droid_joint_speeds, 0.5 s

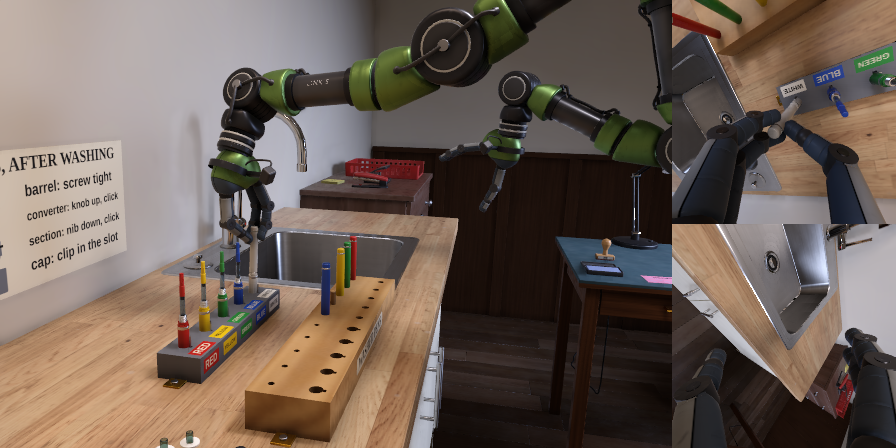R joints 20 -22 137 0 -109 2, 393 -339 201, 67 -27 -70, 64 -27 72, 126, tips 0 -75 146, 12 74 147, -12 74 147. L joints -9 49 36 -23 -79 -102, 724 124 143, -12 -25 -96, 40 87 -28, 0, tips 0 8 145, 12 -12 146, -12 -5 145. Torso joints 830. Base. Camera 306 1034 365, 27 -94 -20, -96 -28 2

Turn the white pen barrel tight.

[0.00, 0.00, 0.00, 0.00, 0.00, 0.00, 0.00, 0.000, 0.000, 0.000, 0.000, 0.000, 0.000, 0.000, 0.000, 0.000, 0.00, -0.03, 0.06, 0.54, 0.41, -1.73, 1.00, 0.000, 0.002, 0.001, 0.000, 0.000, 0.000, 0.000, -0.002, 0.001, 0.000, 0.000, 0.000, 0.000]
